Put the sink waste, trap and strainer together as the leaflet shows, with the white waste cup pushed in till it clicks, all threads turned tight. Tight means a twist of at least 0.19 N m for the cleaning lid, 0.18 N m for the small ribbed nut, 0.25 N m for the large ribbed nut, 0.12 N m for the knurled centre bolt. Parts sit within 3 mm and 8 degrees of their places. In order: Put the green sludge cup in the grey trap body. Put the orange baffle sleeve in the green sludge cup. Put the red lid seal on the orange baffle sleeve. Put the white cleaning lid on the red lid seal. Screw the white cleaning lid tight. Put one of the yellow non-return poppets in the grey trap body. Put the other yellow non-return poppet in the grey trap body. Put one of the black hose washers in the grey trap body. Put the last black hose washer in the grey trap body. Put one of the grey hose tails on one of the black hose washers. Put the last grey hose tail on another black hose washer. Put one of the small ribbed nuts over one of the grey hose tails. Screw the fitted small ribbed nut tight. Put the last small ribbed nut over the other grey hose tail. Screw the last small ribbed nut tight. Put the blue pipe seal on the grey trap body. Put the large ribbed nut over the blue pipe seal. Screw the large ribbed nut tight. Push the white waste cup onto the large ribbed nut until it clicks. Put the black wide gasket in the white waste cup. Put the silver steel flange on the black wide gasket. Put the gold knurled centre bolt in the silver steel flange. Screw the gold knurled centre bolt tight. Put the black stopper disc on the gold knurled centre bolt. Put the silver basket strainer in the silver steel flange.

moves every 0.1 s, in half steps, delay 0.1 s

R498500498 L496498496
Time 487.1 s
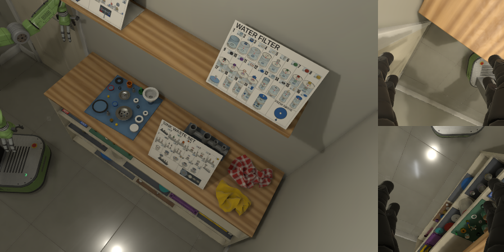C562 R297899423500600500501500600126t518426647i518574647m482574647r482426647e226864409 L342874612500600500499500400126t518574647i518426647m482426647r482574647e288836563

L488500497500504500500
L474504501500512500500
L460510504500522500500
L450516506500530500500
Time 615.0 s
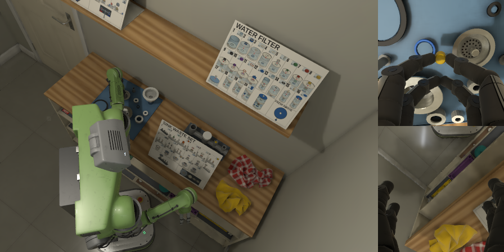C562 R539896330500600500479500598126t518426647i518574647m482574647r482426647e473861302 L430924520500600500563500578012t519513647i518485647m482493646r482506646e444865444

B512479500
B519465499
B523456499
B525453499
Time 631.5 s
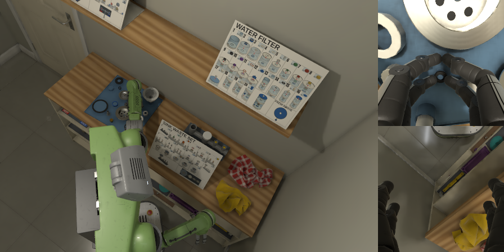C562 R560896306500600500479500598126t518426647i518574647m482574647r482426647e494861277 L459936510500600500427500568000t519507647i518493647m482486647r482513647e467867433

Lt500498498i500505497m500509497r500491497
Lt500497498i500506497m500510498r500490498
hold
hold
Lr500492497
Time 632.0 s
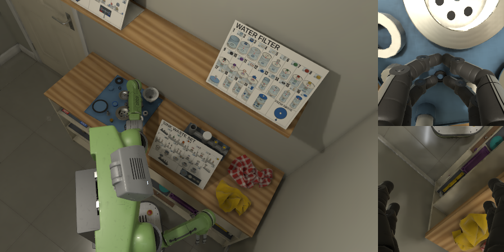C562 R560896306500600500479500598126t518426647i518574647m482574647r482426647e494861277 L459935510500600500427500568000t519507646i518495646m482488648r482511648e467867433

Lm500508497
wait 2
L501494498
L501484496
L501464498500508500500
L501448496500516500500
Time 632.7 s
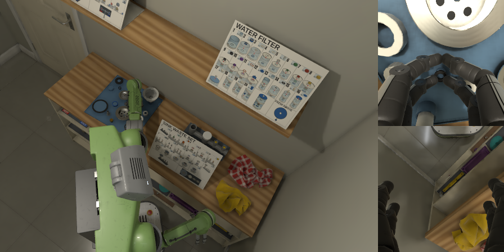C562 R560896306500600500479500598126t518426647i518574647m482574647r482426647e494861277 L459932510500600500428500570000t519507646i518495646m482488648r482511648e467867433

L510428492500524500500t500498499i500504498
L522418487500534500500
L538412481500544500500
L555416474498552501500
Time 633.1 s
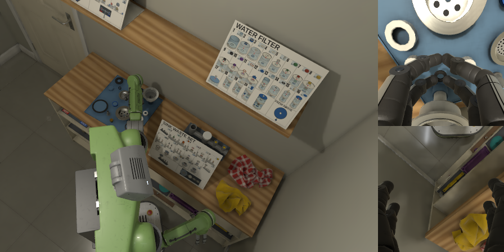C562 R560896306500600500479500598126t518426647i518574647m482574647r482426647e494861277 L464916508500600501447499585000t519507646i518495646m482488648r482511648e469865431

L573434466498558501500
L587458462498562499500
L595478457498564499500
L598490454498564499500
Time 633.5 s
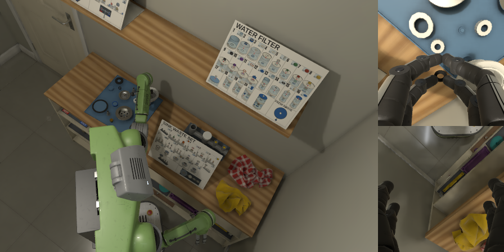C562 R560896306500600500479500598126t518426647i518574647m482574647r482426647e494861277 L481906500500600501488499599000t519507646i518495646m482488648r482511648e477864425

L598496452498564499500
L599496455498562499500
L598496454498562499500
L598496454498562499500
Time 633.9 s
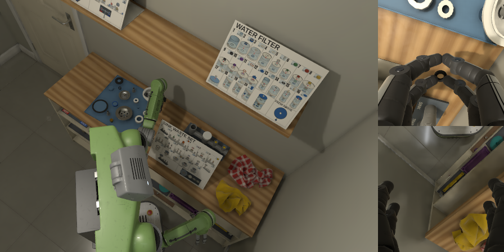C562 R560896306500600500479500598126t518426647i518574647m482574647r482426647e494861277 L503905491500600501534500594000t519507646i518495646m482488648r482511648e485864418

L598498454498562499500
L598498454499562498500
L596500454499562498500
L596502454501562498500
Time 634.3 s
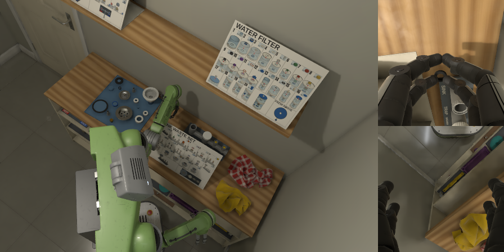C562 R560896306500600500479500598126t518426647i518574647m482574647r482426647e494861277 L521905482500600500569500573000t519507646i518495646m482488648r482511648e490863415

L597500456501562498500
L598500454500562500500
L596502454500562500500
L596504454499562498500
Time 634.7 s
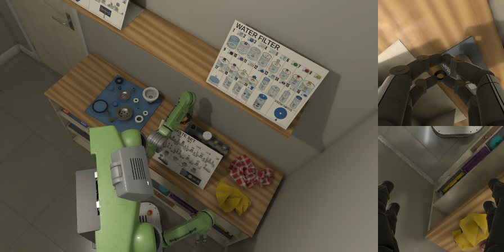C562 R560896306500600500479500598126t518426647i518574647m482574647r482426647e494861277 L543906473499600500594501534000t519507646i518495646m482488648r482511648e499862412

L595506455499562498500
L597506456501562498500
L598506454501562498500
L598506454501562498500
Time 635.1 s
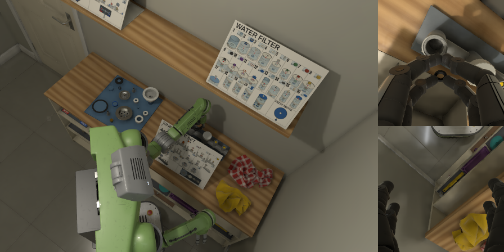C562 R560896306500600500479500598126t518426647i518574647m482574647r482426647e494861277 L566908462499600500598501482000t519507646i518495646m482488648r482511648e512858410

L595506455501562498500
L595506455501560498500
L590506458501558496500
L583508461501556496500
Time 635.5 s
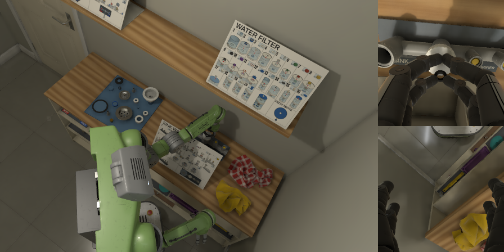C562 R560896306500600500479500598126t518426647i518574647m482574647r482426647e493861277 L587910453499600500581501441000t519507646i518495646m482488648r482511648e524853409

L567510468501548498500
L552512475499538498500
L533514484499528498500
L514512494501520496500i500503499
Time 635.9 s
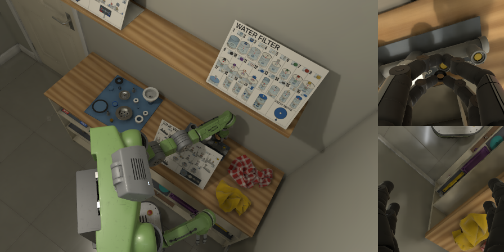C562 R560896306500600500479500598126t518426647i518574647m482574647r482426647e493861277 L599913448499600499559500420000t519507646i518495646m482488648r482511648e533848409

L502508499
L499500498501502498500t500498499
Li500503498
L498498499
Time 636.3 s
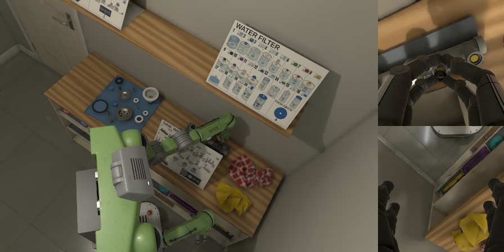C562 R560896306500600500479500598126t518426647i518574647m482574647r482426647e493861277 L600914447500600500556500417000t519507646i518494646m482488648r482511648e533849409

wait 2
Lt500498499
hold
L496504499i500504499
L496510499
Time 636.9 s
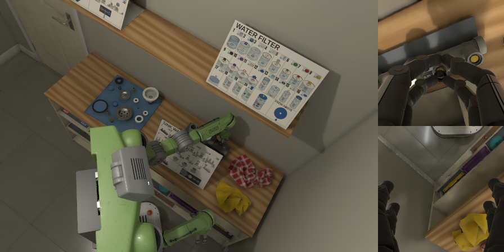C562 R560896306500600500479500598126t518426647i518574647m482574647r482426647e493861277 L600915448500600500556500417000t519507646i518494646m482488648r482511648e533849409

L496514499
L499514498
L499512498
L499506498
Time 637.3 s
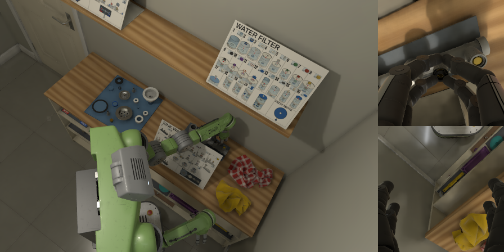C562 R560896306500600500479500598126t518426647i518574647m482574647r482426647e493861277 L599918448500600500556500417000t519507646i518494646m482488648r482511648e533850409

hold
hold
Lt500499499i500503498r500493497
L496500499500498500500t500503500i500498500m500504498r500497498
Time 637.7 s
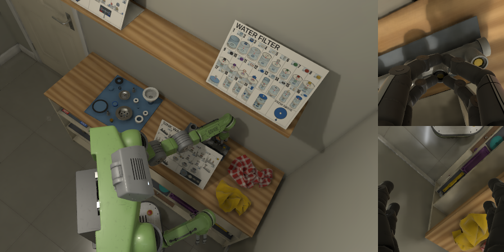C562 R560896306500600500479500598126t518426647i518574647m482574647r482426647e493861277 L600918448500600500556500417000t519507646i518494646m482488648r482511648e533850409

Lt500508500i500491500m500498499r500503499
L497498497500502500500t500509500i500488501m500495499r500505499
L499492498r500505500
L499484498r500504500
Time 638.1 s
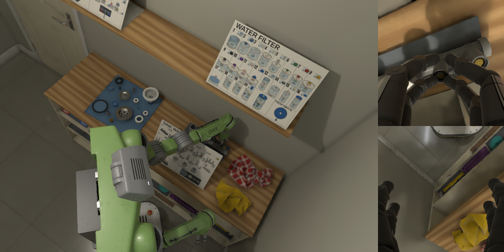C562 R560896306500600500479500598126t518426647i518574647m482574647r482426647e493861277 L599918448500600500556500417013t519516646i518486646m482486647r482514646e533850409

L499474498i500498500
L498472499t500499501i500501500
L498480499i500501500
hold
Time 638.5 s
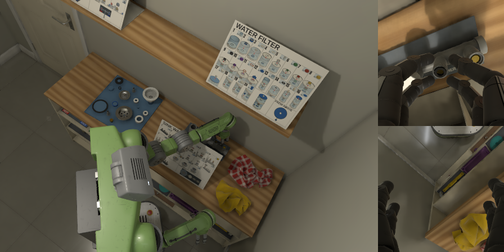C562 R560896306500600500479500598126t518426647i518574647m482574647r482426647e493861277 L599914448500600500556500417018t519517647i518483647m482483647r482517647e533848409

hold
hold
L499496498500506500500
L499496498500512500500
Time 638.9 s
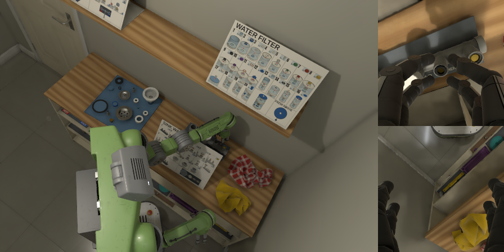C562 R560896306500600500479500598126t518426647i518574647m482574647r482426647e493861277 L599914448500600500554500416017t519516647i518484647m482483647r482517647e533848409

L499496498501520498500
L497496497501528498500
L496496499500536500500
L498494499500540500500
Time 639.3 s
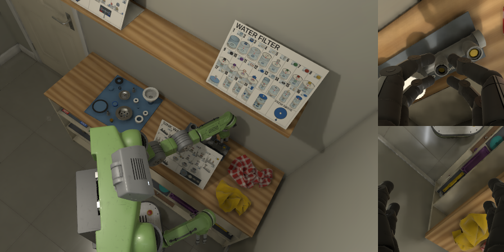C562 R560896306500600500479500598126t518426647i518574647m482574647r482426647e493861277 L599913448500600500536500407017t519516647i518484647m482483647r482517647e532848409

L498496499500538500500
L497496497500532500500
L499496498500524500500
L499496498502516501500
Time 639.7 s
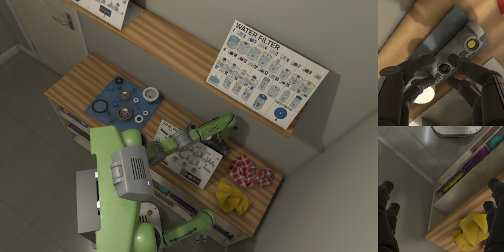C562 R560896306500600500479500598126t518426647i518574647m482574647r482426647e493861277 L599913448500600500513499401017t519516647i518484647m482483647r482517647e533846409

L497498497502508501500
L497498497
hold
hold
L498498499 B498502500
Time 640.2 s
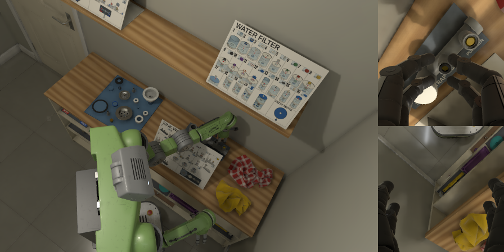C562 R560896306500600500479500598126t518426647i518574647m482574647r482426647e493861277 L599913448500600500510500400017t519516647i518484647m482483647r482517647e533846408

B493510500
B485521499
B477532499
B470540499
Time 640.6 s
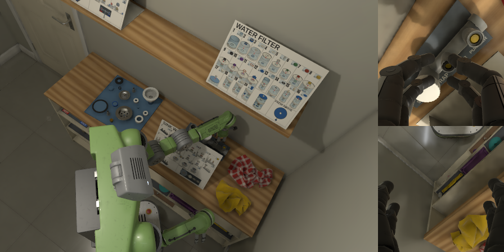C562 R557897308499600500480499598126t518426647i518574647m482574647r482426647e489861280 L597913450499600501510501400017t519516647i518484647m482483647r482517647e529846412

B466547499
B463550499
B463551499
B465548499
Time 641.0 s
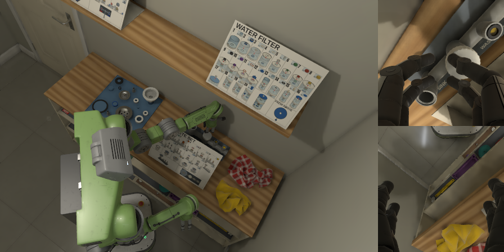C562 R535896327500600500480500598126t518426647i518574647m482574647r482426647e467861301 L575912469500600500509500400017t519516647i518484647m482483647r482517647e506846432

B469543499
B474535499
B481526500
B489516500
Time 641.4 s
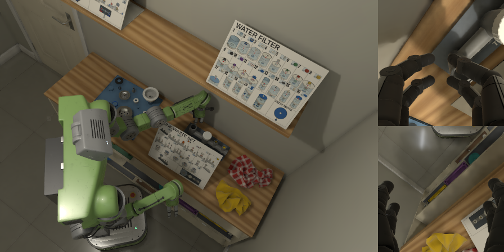C562 R520896341500600500480501598126t518426647i518574647m482574647r482426647e453861314 L560913483500600500509500400017t519516647i518484647m482483647r482517647e493846445

hold
hold
hold
hold
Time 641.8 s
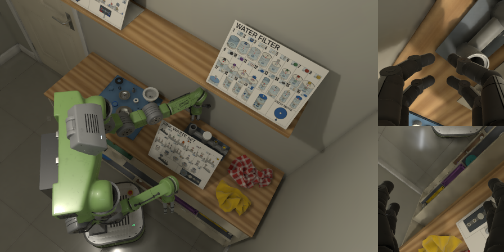C562 R518896343500600500480500598126t518426647i518574647m482574647r482426647e452861315 L559913485500600500509500400017t519516647i518484647m482483647r482517647e492846446

hold
hold
hold
hold
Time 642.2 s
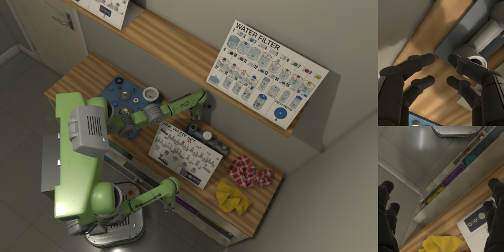C562 R518896343500600500480500598126t518426647i518574647m482574647r482426647e451861315 L558913485500600500509500400017t519516647i518484647m482483647r482517647e491846446

hold
hold
L496484499t500501500i500499500m500499500r500501500
L487470503500498500500t500503500i500497500m500498500r500502500
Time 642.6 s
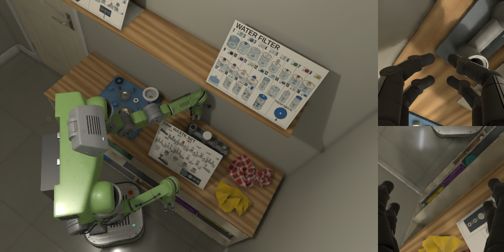C562 R518896343500600500480500598126t518426647i518574647m482574647r482426647e451861315 L559913485500600500509500400017t519516647i518484647m482483647r482517647e491846446

L467468514501492498500
L446474525501484498500
L424482536500472500500
L410484544500460500500
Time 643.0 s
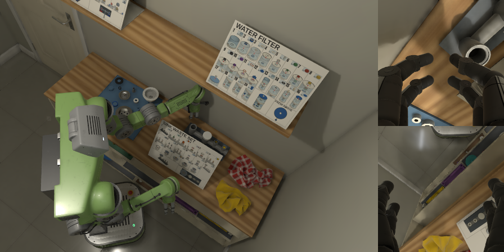C562 R518896343500600500480500598126t518426647i518574647m482574647r482426647e451861315 L551907489501600501517501402022t519519647i518481647m482481647r482519647e483848446

L403486547498448499500
L402488549499440498500
L402488549499434498500
L400488548498430499500
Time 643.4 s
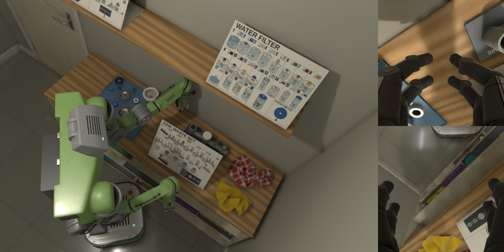C562 R518896343500600500480500598126t518426647i518574647m482574647r482426647e451861315 L533904498503600501549499413022t519519647i518481647m482481647r482519647e473852447

L400486548498428499500
L400486548499428498500
L400488548499428498500
L400492548497428497500
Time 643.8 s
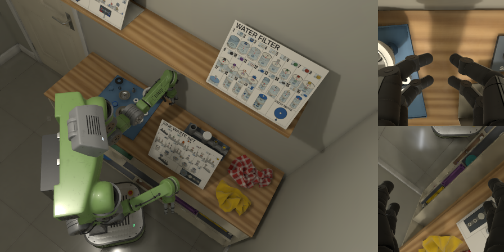C562 R518896343500600500480500598126t518426647i518574647m482574647r482426647e452861315 L510901510505600502589496454022t519519647i518481647m482481647r482519647e460857449

L402496549497428497500
L402498549497430497500
L400500548497430497500
L401500546495430497500
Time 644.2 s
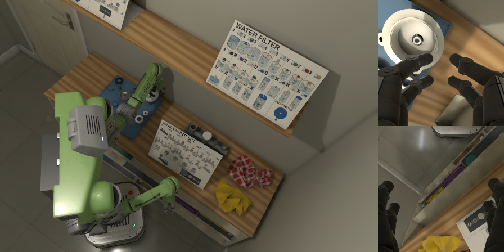C562 R518896343500600500480500598126t518426647i518574647m482574647r482426647e452861315 L489901521507600502600492505022t519519647i518481647m482481647r482519647e451859453

L403500547495430497500
L402502549497430497500
L405510547495430497500
L408520544495430497500
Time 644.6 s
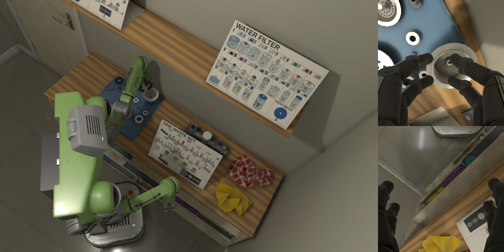C562 R518896343500600500480500598126t518426647i518574647m482574647r482426647e452861315 L471902530509600502587491549022t519519647i518481647m482481647r482519647e445860457

L413540539495430497500
L420556537495430497500
L422564537495430497500
L424564536495430497500
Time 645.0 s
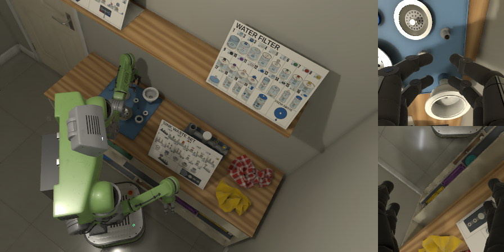C562 R518896343500600500480500598126t518426647i518574647m482574647r482426647e452861315 L451912540512599502544493589022t519519647i518481647m482481647r482519647e436865464

L427562534495432497500
L432558532495438497500
L443548526497446495500
L456538519497456497500
